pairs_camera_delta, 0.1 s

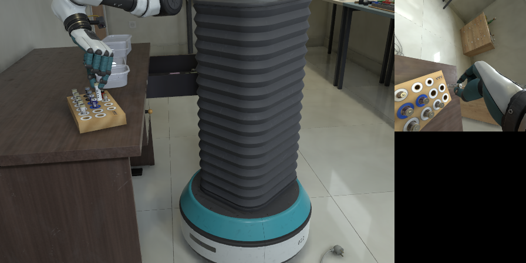R -260 -125 972, -10 98 14, 86 16 -49, 2, tips 16 35 124, 16 59 126, 7 45 63, -10 43 56, -22 42 51. Base. Camera 1141, -3 -91 -42

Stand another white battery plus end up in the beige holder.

position x=-1 y=+24 z=+4 rotation rx=-0.7 ry=-2.0 rz=+1.6 grip=-2 thumb thumb_x=+1 thumb_y=+11 thumb_z=-4 index index_x=+2 index_y=-12 index_z=-4 middle middle_x=+0 middle_y=+0 middle_z=+0 ring ring_x=+0 ring_y=+0 ring_z=+0 little little_x=+0 little_y=+0 little_z=+0 | base forward=+0 left=+0 turn_left=+0.0
